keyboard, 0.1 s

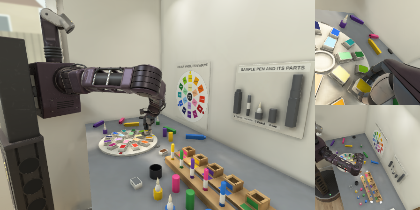R -55 300 820, 0 100 0, -42 0 91, 19, tips 13 22 104, 20 54 106, 6 54 105, -8 36 47, -18 35 43. Base. Camera 349, 0 19 98, 100 1 0

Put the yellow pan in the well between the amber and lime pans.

> a1 f4 x15
